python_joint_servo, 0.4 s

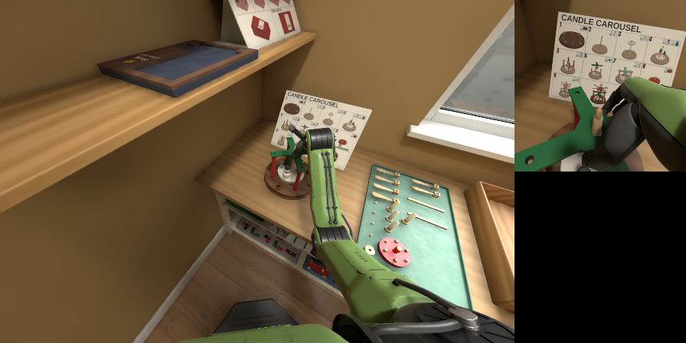R joints 34 9 98 -89 50, 658 -222 172, 30 32 -90, 73 -68 1, 40, tips 16 8 125, 15 81 126, 6 44 65, -10 42 57. Torso joints 668. Base. Camera 129 -8 642, 68 -6 -73, -9 -100 0
arm.servo_j([0.601, 0.159, 1.709, -1.548, 0.865])
arm.gripper.move(0.040)
arm.move_thumb(0.016, 0.008, 0.125)
arm.move_index(0.015, 0.081, 0.126)
arm.move_middle(0.006, 0.044, 0.065)
arm.move_ring(-0.010, 0.042, 0.057)
torso.move(0.668)
base.move(0.000, 0.000, 0.000)

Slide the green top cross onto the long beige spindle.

arm.servo_j([0.596, 0.160, 1.712, -1.546, 0.865])
arm.gripper.move(0.024)
arm.move_thumb(0.016, 0.015, 0.125)
arm.move_index(0.016, 0.075, 0.125)
arm.move_ring(-0.010, 0.042, 0.058)
